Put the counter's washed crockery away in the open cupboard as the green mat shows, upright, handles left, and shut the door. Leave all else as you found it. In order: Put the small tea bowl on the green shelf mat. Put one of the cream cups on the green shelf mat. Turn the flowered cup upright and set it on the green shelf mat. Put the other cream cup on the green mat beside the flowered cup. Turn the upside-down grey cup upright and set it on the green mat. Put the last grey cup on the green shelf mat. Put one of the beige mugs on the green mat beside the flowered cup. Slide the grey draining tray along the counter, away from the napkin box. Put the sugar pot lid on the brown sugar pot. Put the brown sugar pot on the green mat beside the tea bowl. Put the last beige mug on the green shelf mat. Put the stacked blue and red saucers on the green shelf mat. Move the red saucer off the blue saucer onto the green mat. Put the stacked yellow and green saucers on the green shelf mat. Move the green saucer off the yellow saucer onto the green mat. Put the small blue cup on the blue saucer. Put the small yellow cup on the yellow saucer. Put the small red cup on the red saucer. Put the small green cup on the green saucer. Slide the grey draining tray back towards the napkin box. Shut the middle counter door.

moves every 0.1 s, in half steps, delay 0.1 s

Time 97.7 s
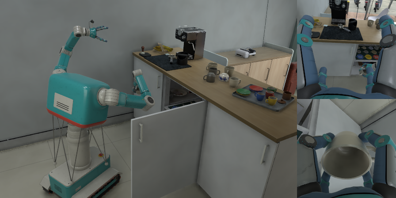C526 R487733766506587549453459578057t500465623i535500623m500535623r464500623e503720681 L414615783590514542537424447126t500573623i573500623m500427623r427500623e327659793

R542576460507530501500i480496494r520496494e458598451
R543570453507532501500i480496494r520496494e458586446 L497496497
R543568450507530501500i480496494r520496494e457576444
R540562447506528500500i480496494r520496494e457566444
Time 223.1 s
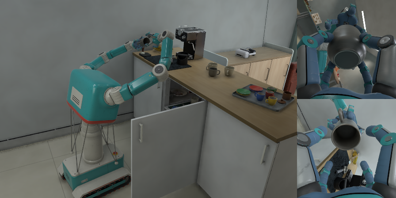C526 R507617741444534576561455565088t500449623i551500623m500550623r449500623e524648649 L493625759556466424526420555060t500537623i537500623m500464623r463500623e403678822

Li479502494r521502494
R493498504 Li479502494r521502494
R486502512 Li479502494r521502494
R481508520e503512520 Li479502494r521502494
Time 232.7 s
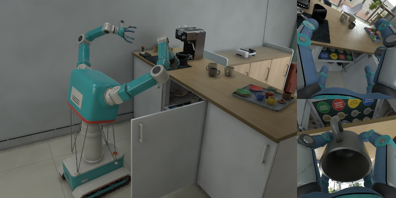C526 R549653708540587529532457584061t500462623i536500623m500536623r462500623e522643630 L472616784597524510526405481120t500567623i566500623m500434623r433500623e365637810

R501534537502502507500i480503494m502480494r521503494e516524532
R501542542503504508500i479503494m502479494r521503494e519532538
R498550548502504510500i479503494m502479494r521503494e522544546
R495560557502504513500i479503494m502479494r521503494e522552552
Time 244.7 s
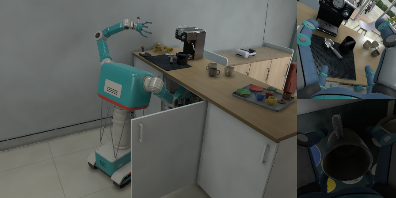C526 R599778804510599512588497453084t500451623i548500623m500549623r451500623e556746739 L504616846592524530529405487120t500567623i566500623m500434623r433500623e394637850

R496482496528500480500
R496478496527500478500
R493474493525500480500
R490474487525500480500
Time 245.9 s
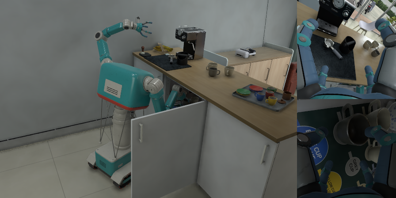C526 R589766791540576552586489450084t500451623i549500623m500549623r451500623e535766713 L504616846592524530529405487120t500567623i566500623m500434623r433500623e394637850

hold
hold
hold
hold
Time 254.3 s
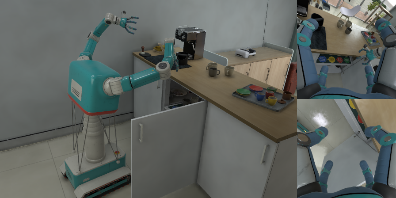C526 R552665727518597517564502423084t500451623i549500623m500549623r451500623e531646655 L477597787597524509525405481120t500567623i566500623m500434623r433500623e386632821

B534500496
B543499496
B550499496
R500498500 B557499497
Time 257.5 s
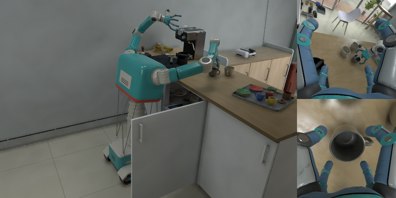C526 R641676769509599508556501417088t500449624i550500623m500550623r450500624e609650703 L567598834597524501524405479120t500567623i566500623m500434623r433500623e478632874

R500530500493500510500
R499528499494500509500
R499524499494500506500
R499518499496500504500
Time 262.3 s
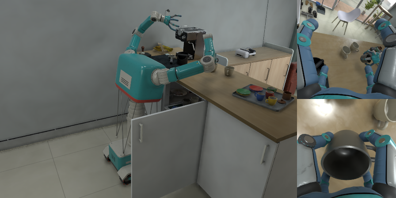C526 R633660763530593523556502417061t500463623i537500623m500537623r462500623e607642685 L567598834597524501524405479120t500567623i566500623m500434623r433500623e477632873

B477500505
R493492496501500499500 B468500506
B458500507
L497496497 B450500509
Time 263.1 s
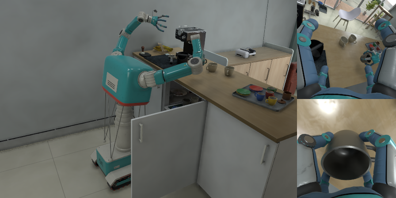C526 R605660750529593524559502419061t500463623i537500623m500537623r462500623e582642672 L536598819597524504524405480120t500567623i566500623m500434623r433500623e446632856

Ri479501494r521501494 B430501516
Ri479501494r521501494 B432501517
Ri479501494r521501494 B434500518
Ri479501494r521501494 B438500519
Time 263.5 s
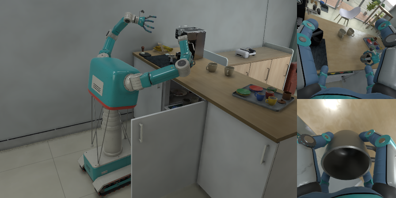C526 R579660737529593525561502421061t500463623i537500623m500537623r462500623e558642659 L509597804597524507525405480120t500567623i566500623m500434623r433500623e418632839

Ri479501494r521501494 B443501518
Ri479501494r521501494 B449501517
Ri479501494r521501494 B456501518
Ri479501494r521502494 B465501518
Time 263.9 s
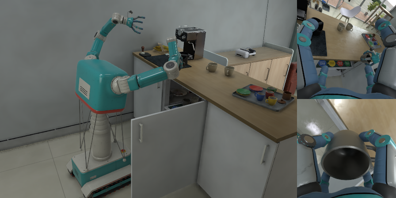C526 R558660726528593525563502422061t500463623i537500623m500537623r462500623e539642647 L487597791597524509525405481120t500567623i566500623m500434623r433500623e395632824

Ri479502494r521502494 B475501518
Ri479502494r521502494 B485501517
Ri479502494r521502494
Ri479502494r521502494
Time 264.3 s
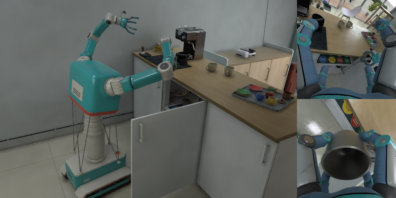C526 R548660722528593526564502424061t500463623i537500623m500537623r462500623e531642643 L475598786596524511526405481120t500567623i566500623m500434623r433500623e383632817

Ri479502493r521502494
Ri479502493r521502494
Ri479502494r521502495
Ri479502494r521502494
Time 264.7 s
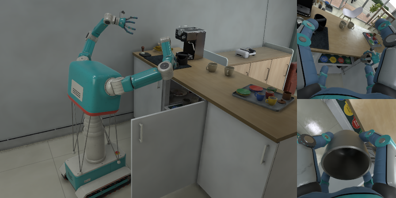C526 R547660724527593526566502425061t500463623i537500623m500537623r462500623e531642645 L473598787596524513526405482120t500567623i566500623m500434623r433500623e380632816

Ri479502494r521502494
Ri479502494r521502494
Ri479502494r521502494
Ri479502494r521502494
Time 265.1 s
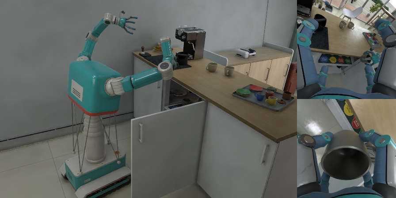C526 R547660724527593526566502425061t500463623i537500623m500537623r462500623e531642645 L474598787596524513526405482120t500567623i566500623m500434623r433500623e380632816

Ri479502494r521502494 B500500500
R499500501500498500500i479502494r521502494
R499506504499494499500i479502494r521502494
R499514510497488500500i479502494r521502494
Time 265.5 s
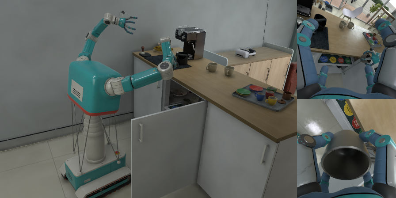C526 R547660724527593526566502425061t500463623i537500623m500537623r462500623e531642645 L473598787596524513526405482120t500567623i566500623m500434623r433500623e380632816

R497524517496482501500i479502494r521502494e506526517
R496532521494476500500i479502494r521502494e507534524
R498540526493470499500i479502494r521502494e507542524
R496546527491464497500i479502494r521502494e508544527
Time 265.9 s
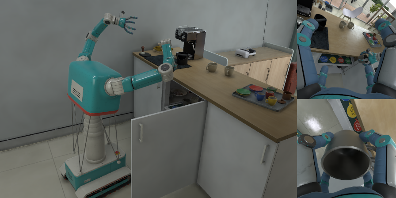C526 R547666728523594526575500434061t500463623i537500623m500537623r462500623e532647648 L474598787596524513526405482120t500567623i566500623m500434623r433500623e380632816

R493556530490460499500i479502494r521502494e505552532
R489562534489456497500i479502494r521502494e502556535
R488570536489450495500i479502494r521502494e499560541
R486572537487446493500i479502494r521502494e495560540
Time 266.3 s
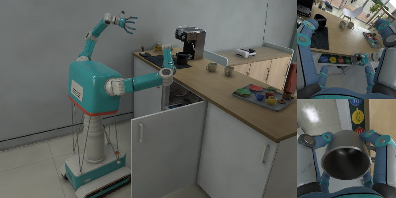C526 R546679735517595525591495459061t500463623i537500623m500537623r462500623e533658655 L474598787596524513526405482120t500567623i566500623m500434623r433500623e381632816

R481578537487444490500i479502494r521502494e491568541
R478586537486440489500i479502494r521502494e485578544
R475588534486436486500i479502494r521502494e481580540
R472590529487434482500i479502494r521502494e477586533
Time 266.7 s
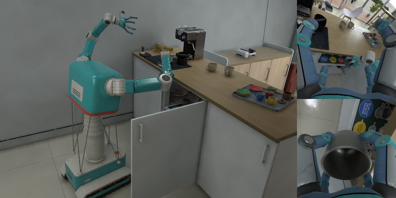C526 R543696743513597522599486501061t500463623i537500623m500537623r462500623e532672664 L474598787596524513526405482120t500567623i566500623m500434623r433500623e380632816

R471592525490434479500i479502494r521502494e471594527
R473592519491434478500i479502494r521502494e465600519
R476592510493436476500i479502494r521503494e459606508
R482588499494442475500i479503494r521503494e455612495
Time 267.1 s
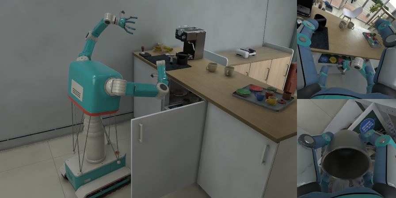C526 R537717749517596520584475548061t500463623i537500623m500537623r462500623e525692670 L474598787596524513526405482120t500567623i566500623m500434623r433500623e380632816

R486584486498448473500i479503494r521503494e447614483
R493578476500456475500i479503494r521503494e442612471
R499570469502464477500i479503494r521503494e437602464
R502566463502472480500i479503494r521503494e433594460
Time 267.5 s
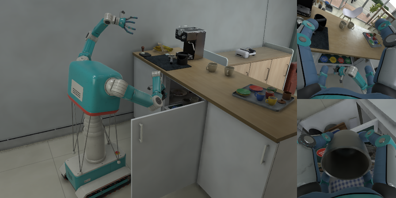C526 R534736747526593526554464576061t500463623i537500623m500537623r462500623e514716667 L474598787596524513526405482120t500567623i566500623m500434623r433500623e380632816

R504560459503478483500i479503494r521503494e430582457
R503558453503480483500i479503494r521503494e427574457
R503554450503484486500i479503494r521503494e426566456
R503548450504488487500i479503494r521503494e427554460
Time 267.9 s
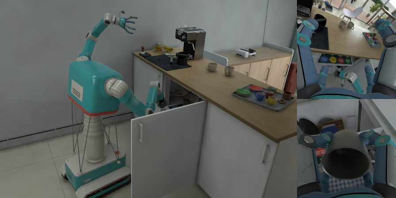C526 R535750738532589533534456583061t500463623i537500623m500537623r462500623e499735658 L474598787596524512526405482120t500567623i566500623m500434623r433500623e380632816

R503544450503490489500i479503494r521503494e427546463
R502540452503492489500i479503494r521503494e432538467
R499538455503494491500i479503494r521503494e437530470
R499534458503496494500i479503494r521503494e443524473
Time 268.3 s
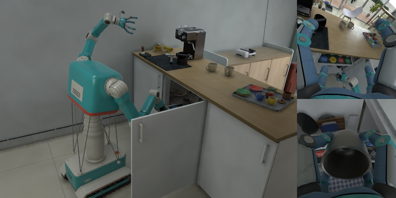C526 R536760728537585538523452585061t500463623i537500623m500537623r462500623e484745650 L474598787596524512526405482120t500567623i566500623m500434623r433500623e380632816

R498528462503496494500i479503494r521503494e452518478
R498522468501496493500i479503494r521503494e457514481
R498516473i479503494r521503494e467508485
R498510482i479503494r521503494e477506489
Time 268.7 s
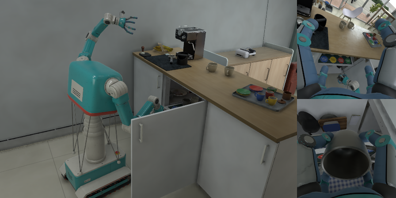C526 R536767719540583540518450585061t500463623i537500623m500537623r462500623e473749645 L474598787596524513526405482120t500567623i566500623m500434623r433500623e380632816

R498504487501500499500i479503494r521503494e486504495
R500500494i479503494r521503494
Ri479503494r521503494
Ri479503494r521503494
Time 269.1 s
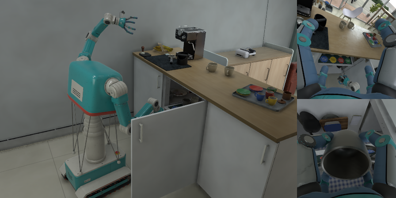C526 R536769716540582541518449584061t500463623i537500623m500537623r462500623e470750643 L474598787596524513526405482120t500567623i566500623m500434623r433500623e380632816

Ri479503494r521503494
Ri479503494r521503494
Ri479503494r521503494 B504500500
Ri479503494r521503494 B513500500
Ri479503494r521503494 B524500500
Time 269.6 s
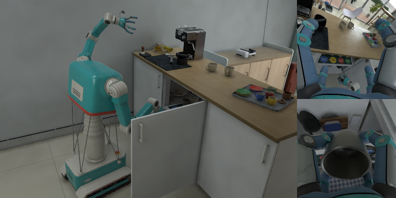C526 R538769718541582541517449584061t500463623i537500623m500537623r462500623e472750645 L475597788596524513526405482120t500567623i566500623m500434623r433500623e382632818

Ri479503494r521503494 B534500500
Ri479503494r521503494 B543500498
Ri479503494r521503494 B551500498
Ri479503494r521503494 B559500497
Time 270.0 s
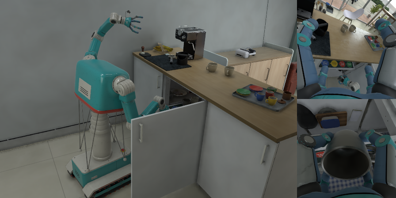C526 R550769728540582541517449584061t500463623i537500623m500537623r462500623e482750653 L486597798596524513526405482120t500567623i566500623m500434623r433500623e391632825

Ri479503494r521503494 B564500497
Ri479503494r521503494 B566500498
Ri479503494r521503494 B567499498
Ri479503494r521503494 B568499498
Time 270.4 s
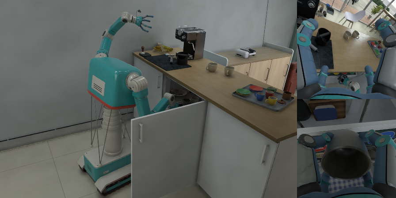C526 R572769744540582541517449585061t500463623i537500623m500537623r462500623e503750669 L508597814596524513526405482120t500567623i566500623m500434623r433500623e412632841

Ri479503494r521503494 B565499498
Ri479503494r521503494 B560499499
Rt500513497i479503494m500478493r521503494 B553499499
Ri479503494r521503494 B545499500
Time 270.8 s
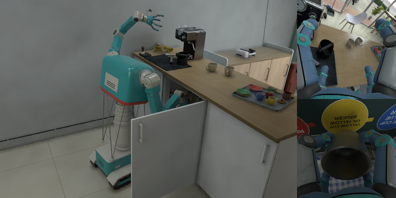C526 R593769760540582541518449584061t500463623i537500623m500537623r462500623e524750685 L531598831596524513526405482120t500567623i566500623m500434623r433500623e435632858

Ri479503494r521503494 B536499501
Ri479503494r521503494 B525499501
Ri479503494r521503494 B514499502
Ri479503494r521503494
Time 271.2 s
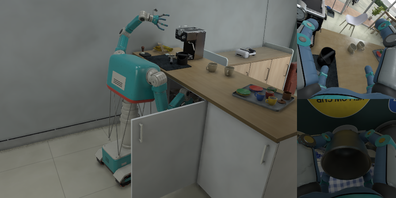C526 R604769768540582541518449584061t500462623i537500623m500537623r462500623e537750695 L542598839596524512526405482120t500567623i566500623m500434623r433500623e448632868

Ri479503494r521503494
Ri479503494r521503494
Ri479503494r521503494
Ri479503494r521503494
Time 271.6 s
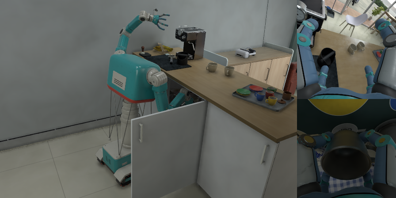C526 R605769769540582541518449584061t500462623i537500623m500537623r462500623e538750696 L542598839596524512526405482120t500567623i566500623m500434623r433500623e449632869

Ri479503494r521503494
Ri479503494r521504494
Ri479503494r521504494
Ri479503494r521504494
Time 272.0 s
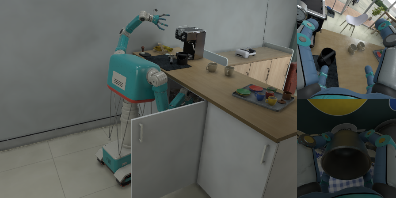C526 R605769769540582541518449584061t500462623i537500623m500537623r462500623e538750696 L542598839596524513526405482120t500567623i566500623m500434623r433500623e449632869

Ri479503494r521504494
R501498501499500501500i479504494r521504494 B500500500
R504500504493500507500i479504494r521504494
R509502506487500513500i479504494r521504494
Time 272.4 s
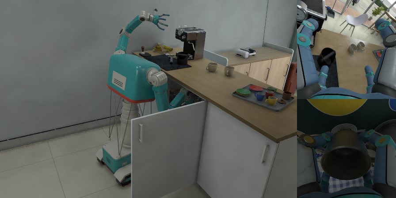C526 R605770769539583540518450585061t500462623i537500623m500537623r462500623e538750696 L542598839596524513526405482120t500567623i566500623m500434623r433500623e448632869

R513502510483500517500i479504494r521504494
R516504512479500522500i479504494r521504494
R514506514476500522500i479504494r521504494
R516506512476500522500i479504494r521504494
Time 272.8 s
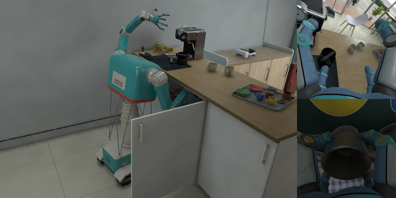C526 R608772772525593526524468592061t500462623i537500623m500537623r462500623e549745706 L542598839596524513526405482120t500567623i566500623m500434623r433500623e448632869

R517504514478500523500i479504494r521504494
R517504517478500523500i479504494r521504494
R517506517476502522500i479504494r521504494
R517508514479502519500i479504494r521504494
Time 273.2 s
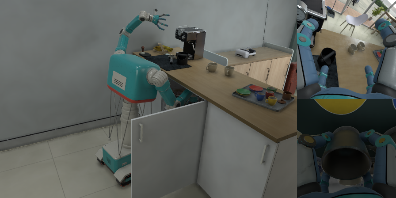C526 R611774774511599511528486595061t500462623i537500623m500537623r462500623e557739714 L542598839596524513526405482120t500567623i566500623m500434623r433500623e448632869

R514508514485500516500i479504494r521504494
R510508510490500510500i479504494r521504494
R506510506496500504500i479504494r521504494
R503510500499500501500i479504494r521504494
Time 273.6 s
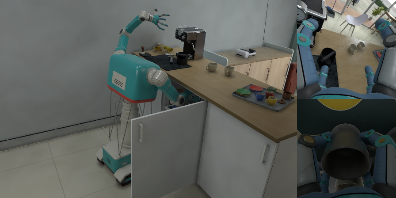C526 R613776777501600501529499596061t500462623i537500623m500537623r462500623e565731722 L542598839596524513526405482120t500567623i566500623m500434623r433500623e448632869

R500506500i479504494r521504494
R500502500i479504494r521504494
Ri479504494r521504494
R499500499i479504494r521504494
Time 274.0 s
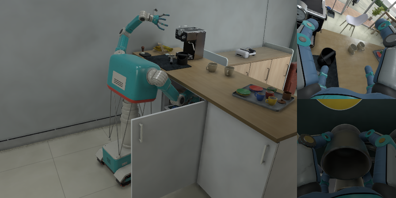C526 R614778777500600500529500596061t500462623i537500623m500537623r462500623e565730722 L542598839596524513526405482120t500567623i566500623m500434623r433500623e448632869

Ri479504494r521504494
Ri479504494r521504494
Rt500507498i488502497m500488497r512502497
Rt500501500i499500500m500499500r501500500
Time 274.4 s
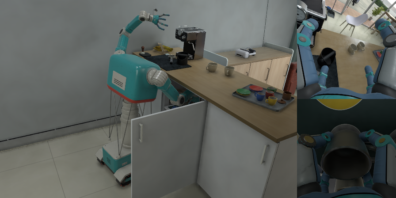C526 R614778777500600500529499596061t500462623i537500623m500537623r462500623e565730722 L542598839596524513526405482120t500567623i566500623m500434623r433500623e448632869

Rt500499500i501500500m500501500r499500500
Rt500497500i502500500m500502500r498500500
Rt500496500i503500500m500503500r497500500
Rt500493500i507500500m500507500r493500500
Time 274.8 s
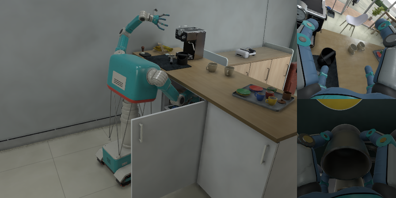C526 R614778777500600500529499596066t500460623i539500623m500539623r460500623e565730722 L542598839596524513526405482120t500567623i566500623m500434623r433500623e448632869

Rt500492500i510500500m500510500r491500500
Ri508500500m500508500r493500500
hold
hold
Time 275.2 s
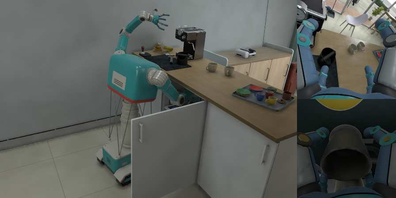C526 R613778777500600500529500596083t500452623i548500623m500548623r452500623e565731722 L542598839596524513526405482120t500567623i566500623m500434623r433500623e448632869

R500496500501500499500
R499494499507500493500
R497494497513500487500
R497492497517500483500
R497490497519500480500
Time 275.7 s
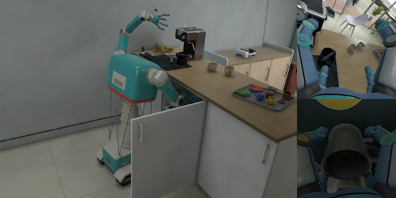C526 R614778777507600507529492595083t500452623i548500623m500549623r452500623e562735718 L542598839596524513526405482120t500567623i566500623m500434623r433500623e448632869

R496490499524500478500
R494488497525500477500
R496484496524500476500
R494478494524500476500
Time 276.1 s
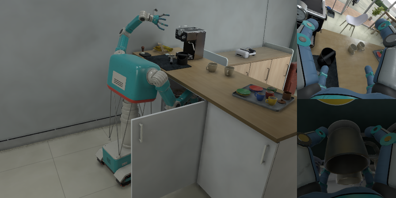C526 R613776777521596521526474593084t500451623i548500623m500549623r452500623e556741712 L542598839596524513526405482120t500567623i566500623m500434623r433500623e448632869

R490474493522500477500
R484474488521500478500
R477474478519500480500
R468476467518500484500e444524454
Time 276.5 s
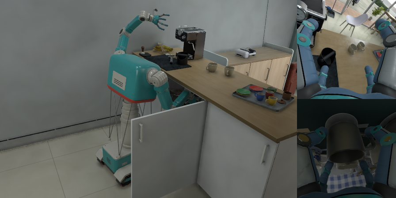C526 R612771775537586536520455587084t500451623i548500623m500549623r452500623e547746703 L542598839596524513526405482120t500567623i566500623m500434623r433500623e448632869

R460480461514498488500e441520454
R460484458508500491500
R463488464506500494500
R474492475504500496500
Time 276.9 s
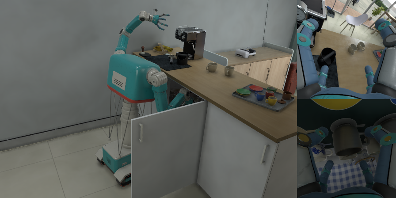C526 R604767767545577545515444581084t500451623i548500623m500549623r452500623e533751691 L542597839596524513526405482120t500567623i566500623m500434623r433500623e449632869

R488496489
hold
R499498499
hold
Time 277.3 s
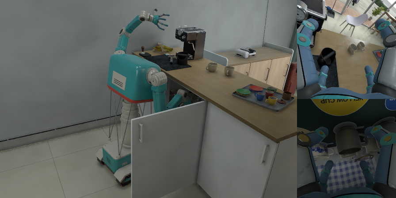C526 R601766765546576546514443581084t500451623i548500623m500549623r452500623e531751690 L542598839596524513526405482120t500567623i566500623m500434623r433500623e449632869

B498500500
B493500499
B484500498
B475500496
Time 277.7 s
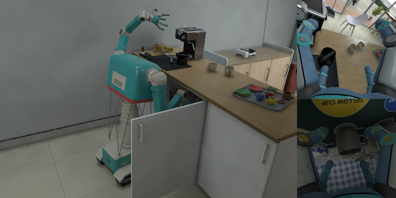C526 R600767764546576546514443581084t500451623i548500623m500549623r452500623e530752689 L541598839596524513526405482120t500567623i566500623m500434623r433500623e447632868

B467500494
B459500492
B451500491
B444500490
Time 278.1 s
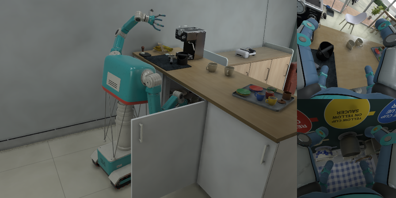C526 R589767755546576545515443581084t500451623i548500623m500549623r452500623e519752680 L531598830596524512526405482120t500567623i566500623m500434623r433500623e437632860

B439500490
B434500489
B431501487
B429501486
